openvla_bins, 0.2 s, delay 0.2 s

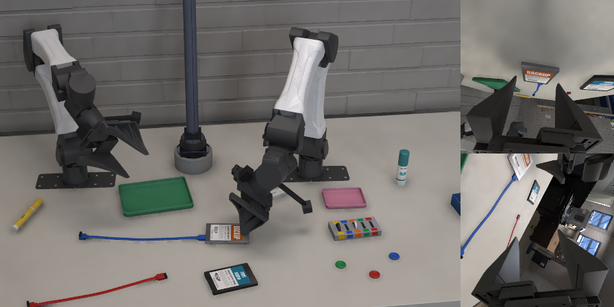R -212 20 1703, 58 75 -31, 60 -66 -45, 75. L 36 156 1756, -64 64 43, -5 52 -85, 75. Camera 1104, 0 -85 -53

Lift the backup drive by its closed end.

128 128 128 128 128 128 255 127 131 127 125 128 129 255
